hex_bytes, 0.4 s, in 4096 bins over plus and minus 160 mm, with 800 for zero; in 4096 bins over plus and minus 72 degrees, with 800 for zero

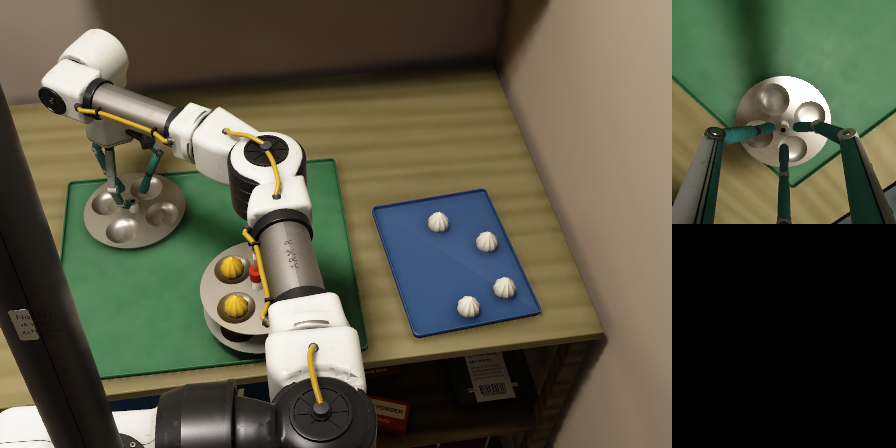R -356 1103 1004, 0 100 0, -91 0 -42, 32, tips 0 -22 199, 20 11 200, -19 11 200. Base. Camera 1164, 0 76 65, 100 -1 0

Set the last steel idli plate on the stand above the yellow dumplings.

7EE7F993C800800800E1F80081C8077D77F17FE8197F280A800800800
